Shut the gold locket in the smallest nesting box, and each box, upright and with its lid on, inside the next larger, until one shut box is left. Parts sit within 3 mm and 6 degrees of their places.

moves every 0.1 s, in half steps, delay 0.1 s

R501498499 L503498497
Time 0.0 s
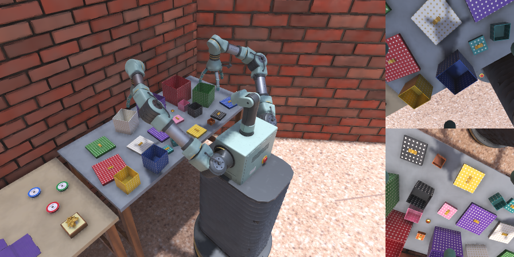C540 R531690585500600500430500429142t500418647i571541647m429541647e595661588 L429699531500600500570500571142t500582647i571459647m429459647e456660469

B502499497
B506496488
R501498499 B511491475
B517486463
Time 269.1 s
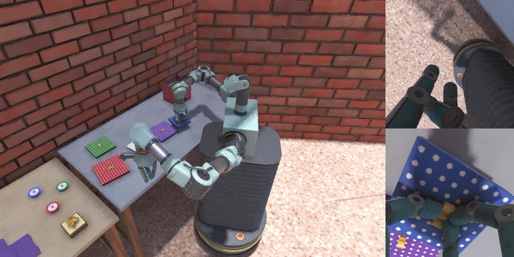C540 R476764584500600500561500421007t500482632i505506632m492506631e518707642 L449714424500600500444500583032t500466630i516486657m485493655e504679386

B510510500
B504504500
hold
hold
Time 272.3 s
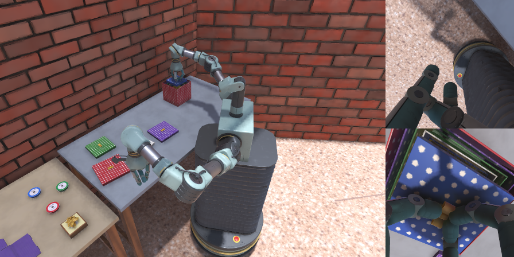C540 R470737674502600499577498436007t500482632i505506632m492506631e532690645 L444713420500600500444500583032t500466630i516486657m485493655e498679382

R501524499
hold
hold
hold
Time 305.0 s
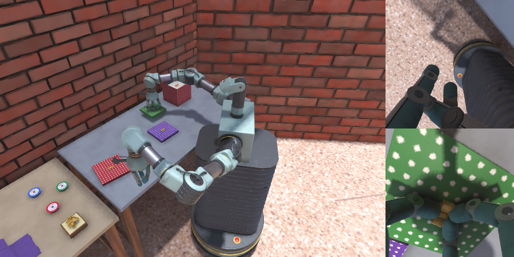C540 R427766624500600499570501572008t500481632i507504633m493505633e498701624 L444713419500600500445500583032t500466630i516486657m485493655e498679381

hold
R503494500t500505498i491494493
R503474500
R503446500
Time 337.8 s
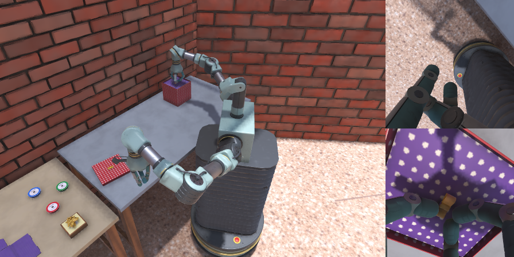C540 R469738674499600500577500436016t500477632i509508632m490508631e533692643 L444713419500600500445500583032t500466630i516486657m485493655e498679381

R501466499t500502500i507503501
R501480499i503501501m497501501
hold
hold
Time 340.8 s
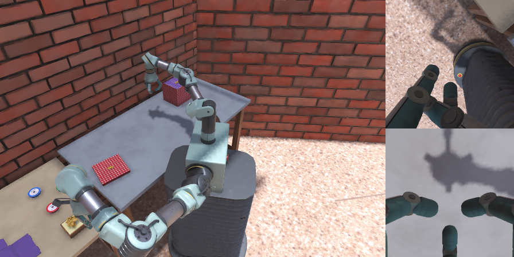C540 R429732626500600500577500436030t500477632i520511633m480512632e491688595 L406713372500600500444500583032t500466630i516486657m485493655e460679334

hold
hold
R495502476t500497500i502501500m498501500
R487508452500502500500i503502500m497501500
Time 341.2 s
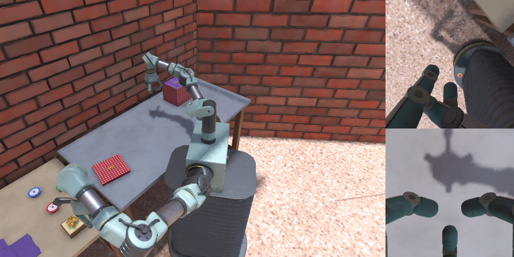C540 R429732627500600500577500436030t500477632i520511633m480512632e491688595 L406713372500600500444500583032t500466630i516486657m485493655e460679334

R475518416500504500500
R464524387500506500500
R457528364500506500500
R453530354500508500500
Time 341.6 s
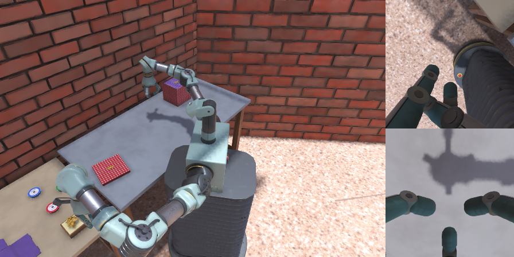C540 R425735615500600500576500435035t500474632i522513633m478513633e492690596 L406713372500600500444500583032t500466630i516486657m485493655e460679334

R451532350
R451532350499508501500
R453532352499508501500
R453532352497508500500
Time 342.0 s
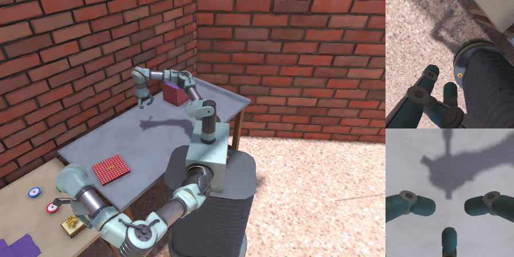C540 R416740590500600501573501432036t500474632i523513633m477513633e486692594 L406713372500600500444500583032t500466630i516486657m485493655e460679334

R453534352497508500500
R451534350
R454534350500506500500
R453532352500508500500
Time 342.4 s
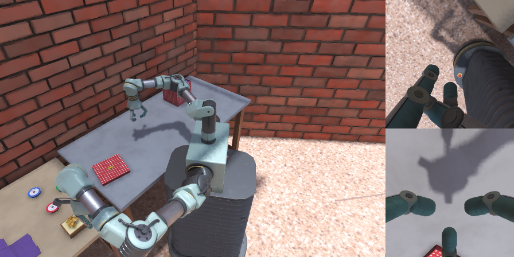C540 R408747565500600500570500429036t500474632i523513633m477513633e474695589 L406713372500600500444500583032t500466630i516486657m485493655e460679334

R453532352500508500500
R453532352499508501500
R453534352499506501500
R451534353499506501500
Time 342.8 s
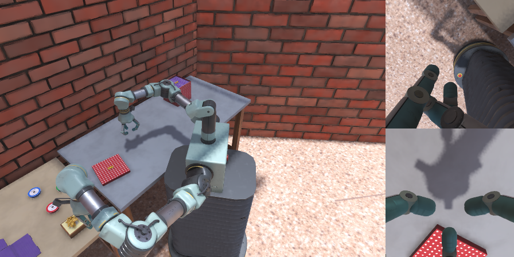C540 R399753539500600501567500426036t500474632i523513633m477513633e459698577 L406713372500600500444500583032t500466630i516486657m485493655e460679334

R451534353499506501500
R451532353499508501500
R454532359500508500500
R456530366500506500500
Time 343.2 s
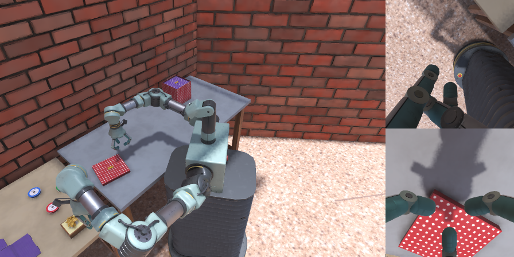C540 R390759513500600500564500423036t500474632i523513633m477513633e444702559 L406713372500600500444500583032t500466630i516486657m485493655e460679334

R464526384499506501500
R470520403499504501500
R479514431499504501500
R486510454
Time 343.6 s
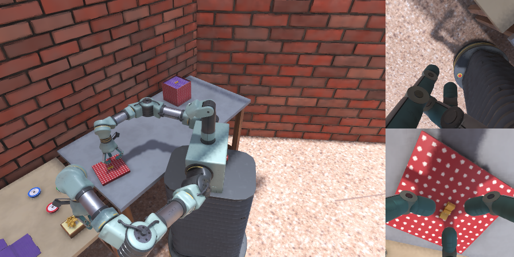C540 R383764492500600500561500421036t500474632i523513633m477513633e435706540 L406713371500600500444500583032t500466630i516486657m485493655e460679334

R495504476
hold
hold
hold
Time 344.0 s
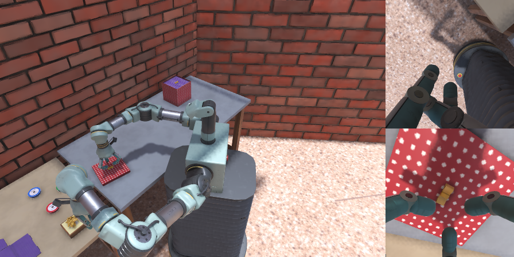C540 R381765486500600500560500420036t500474632i523513633m477513633e434707533 L406713372500600500444500583032t500466630i516486657m485493655e460679334

hold
hold
R502498504
hold
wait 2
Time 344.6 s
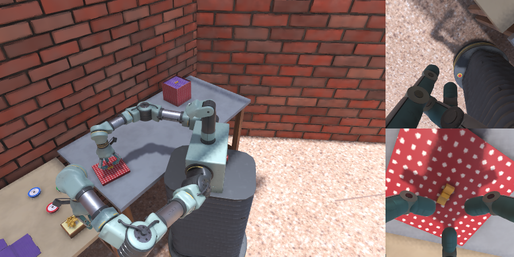C540 R381765486500600500560500420036t500474632i523513633m477513633e434707534 L406713372500600500444500583032t500466630i516486657m485493655e460679334

R503512503
R504528504
R504542504
R503546503
R503538503
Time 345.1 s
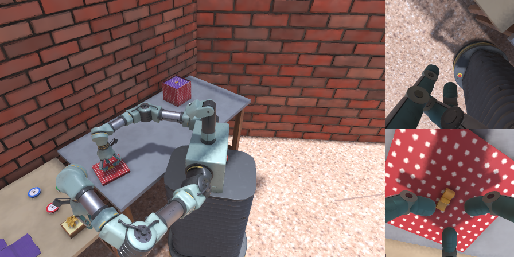C540 R381769486500600500560500420036t500474632i523513633m477513633e434709534 L406713372500600500444500583032t500466630i516486657m485493655e460679334

R503528503
hold
hold
hold
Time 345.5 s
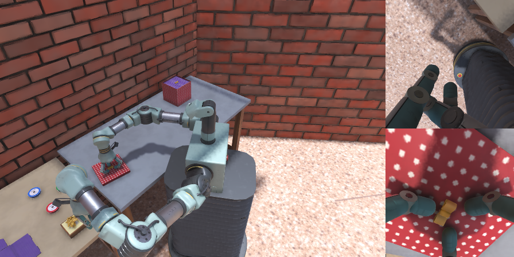C540 R381775487500600500560500420036t500474632i523513633m477513633e434713534 L406713372500600500444500583032t500466630i516486657m485493655e460679334

R503498500
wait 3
Rt500505500i497498500m504498500
Rt500506500i496497500
Ri496497500m504498500
Rt500503500i496497500m504498500
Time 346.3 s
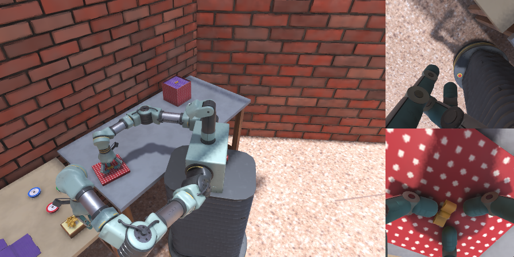C540 R381775486500600500560500420030t500478632i520512633m480511632e434713534 L406713372500600500444500583032t500466630i516486657m485493655e460679334

Rt500502500i496498500m504498500
R503498503t500503500i496498500m504498500
R503502503t500503500i496498500m504498500
R503504503t500504500i496498500m504498500
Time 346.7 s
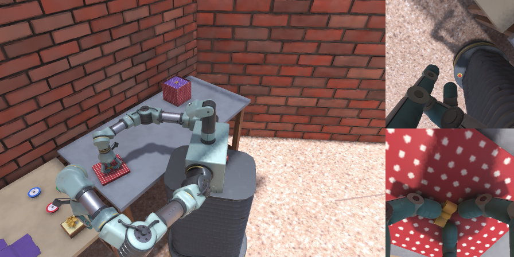C540 R381775486500600500560500420021t500481632i516509633m484509632e434713534 L406713372500600500444500583032t500466630i516486657m485493655e460679334

R504506501t500499500i498499500m504498500
Rt500501499i498498498m502499498
Rt500503498i496497497m504497497
Rt500506497i493496496m506496496
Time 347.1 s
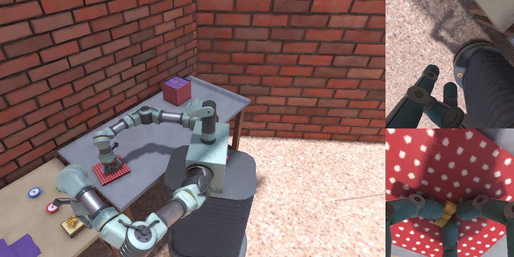C540 R381776486500600500560500420016t500482632i513508632m487508632e434714534 L406713372500600500444500583032t500466630i516486657m485493655e460679334

R503504503i494496496m505496496
Ri495495497m505495497
Rt500505498
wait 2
B499497500
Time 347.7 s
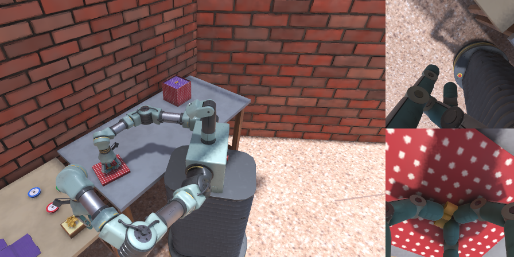C540 R381776486500600500560500420012t500484631i510508631m490508631e434714534 L406713372500600500444500583032t500466630i516486657m485493655e460679334

Ri498494497m503494497 B494490500
R504504504 B488478500
B481467500
B476458500
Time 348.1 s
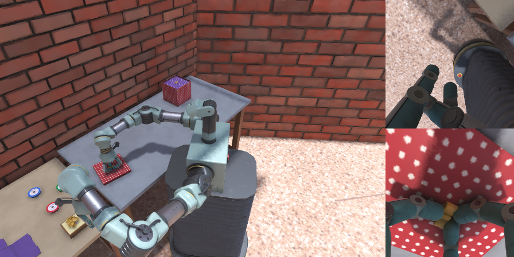C540 R383776489500600500561500420012t500484631i510508631m490508631e437713538 L408714374501600501444500583032t500466630i516486657m485493655e463679338

B472451499
B470446500
Rm502493497 B470445500
B470446500
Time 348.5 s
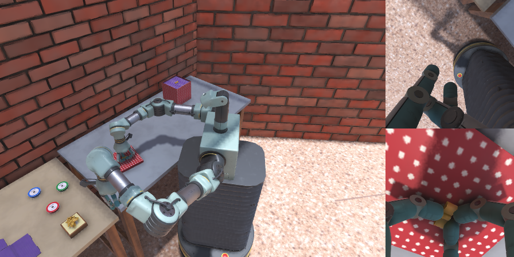C540 R399776509500600500560500420012t500483631i510508631m490508631e452714557 L424713394500600500444500583032t500466630i516486657m485493655e478678356

Ri499493498 B472449500
B475455500
B480463500
B485473500
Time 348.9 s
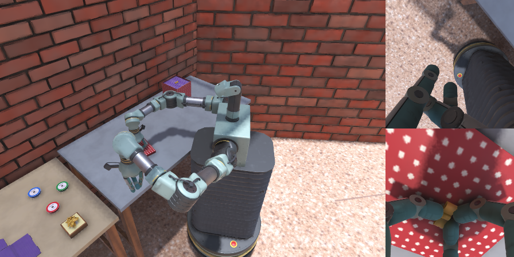C540 R415776528500600500561500420012t500483631i510507631m490507631e467714575 L440713414500600500444500583032t500466630i516486657m485493655e494679376

B491485500
hold
Rt500506498i500493498m501493498
hold
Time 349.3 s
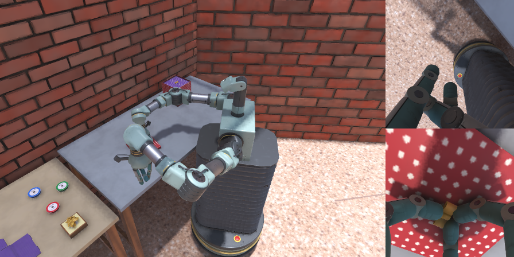C540 R421776536500600500560500420011t500483631i510507631m490507631e473714582 L446713421500600500444500583032t500466630i516486657m485493655e499679383

hold
hold
hold
hold
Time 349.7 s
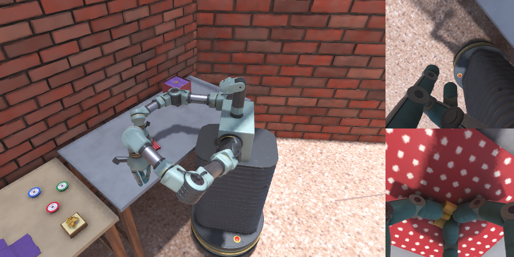C540 R420776535500600500560500420011t500483631i510507631m490507631e473714582 L445713420500600500444500583032t500466630i516486657m485493655e499679382

hold
R503474503500500500500
R504448507
R509410525
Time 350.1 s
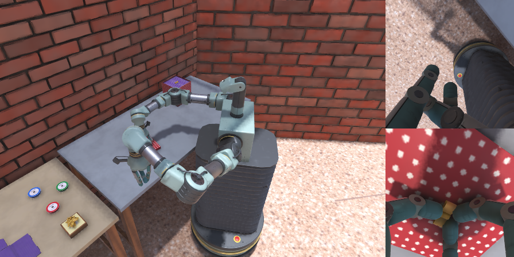C540 R420775535500600500560500420012t500482632i510506631m490506632e473713582 L445713420500600500444500583032t500466630i516486657m485493655e499679382

R520390549499498501500
R533392585500496500500
R543410615500494500500
R548432636500494500500
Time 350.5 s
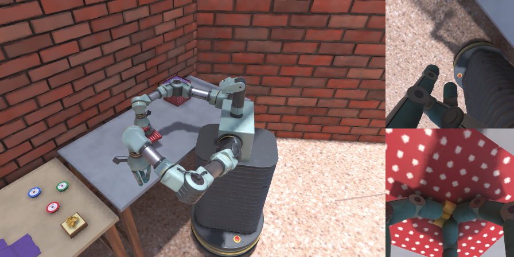C540 R423758544499600500562500421012t500482632i510506631m490506632e476703589 L445713420500600500444500583032t500466630i516486657m485493655e499679382

R553446643500494500500
R554454647500494500500
R556456648501494499500
R556458648500492497500
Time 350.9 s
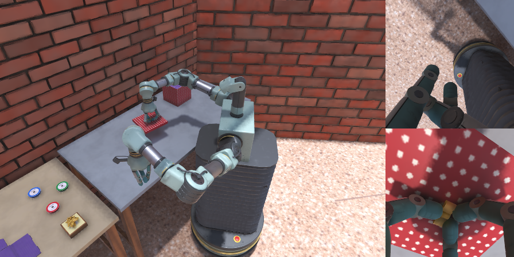C540 R432748568499600500564501423012t500482632i510506631m490506632e486696610 L445713420500600500444500583032t500466630i516486657m485493655e499679382

R554458647
R554458647500494500500
R553458648500494500500
R556458648500492500500
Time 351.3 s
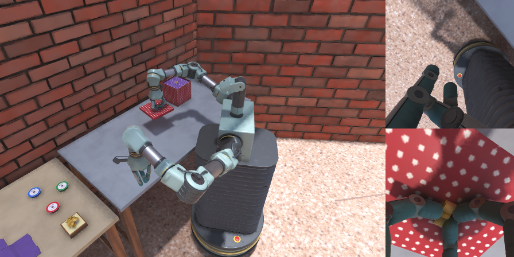C540 R441742594499600500567500426012t500482632i510506631m490506632e501691626 L445713420500600500444500583032t500466630i516486657m485493655e500679382

R556458648
R554456647501494499500
R553456648501494499500
R554456647501492499500t500507496
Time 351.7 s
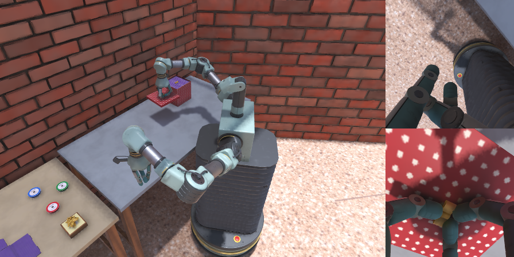C540 R450735619500600499570500429012t500482632i510506631m490506632e516688636 L445713420500600500444500583032t500466630i516486657m485493655e499679382

R554458647501492501500
R554458647501492501500
R553458645
R553458640501494499500
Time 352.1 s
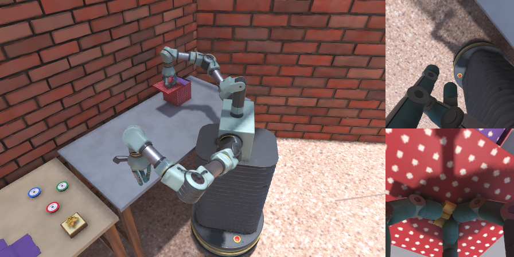C540 R459728644499600499573500432012t500482632i510506631m490506632e527685641 L445713420500600500444500583032t500466630i516486657m485493655e499679382

R550460634501494499500
R545464616501494499500
R537472595501494501500
R526486566
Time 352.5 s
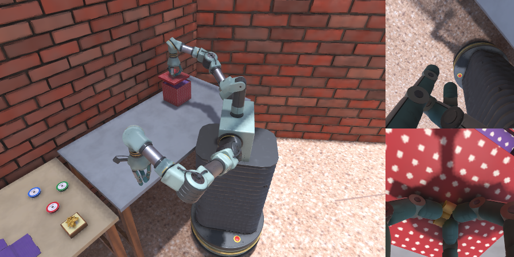C540 R466722667500600499575499434012t500482632i510506631m490506632e530681641 L445713420500600500444500583032t500466630i516486657m485493655e499679382

R515500539
R508504518
hold
R503498500501500499500
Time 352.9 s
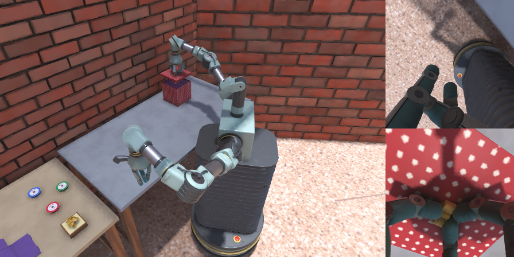C540 R469722674499600499576500435012t500482632i510506631m490506632e528681640 L445713420500600500444500583032t500466630i516486657m485493655e499679382

hold
R503498497
hold
hold
hold
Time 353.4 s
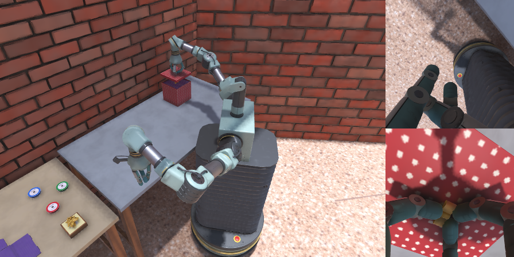C540 R469722674500600500576500435012t500482632i510506631m490506632e528681640 L445713420500600500444500583032t500466630i516486657m485493655e499679382

R503498494
hold
hold
hold
hold
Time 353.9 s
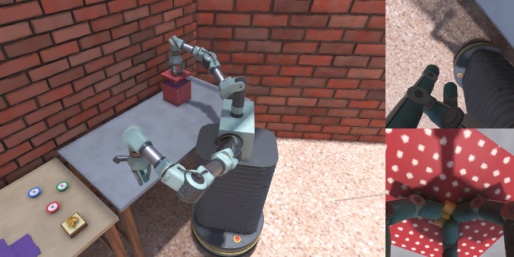C540 R469722674500600500576500435012t500482632i510506631m490506632e529681640 L445713420500600500444500583032t500466630i516486657m485493655e499679382

R501494499499500499500
hold
R503496497
hold
hold
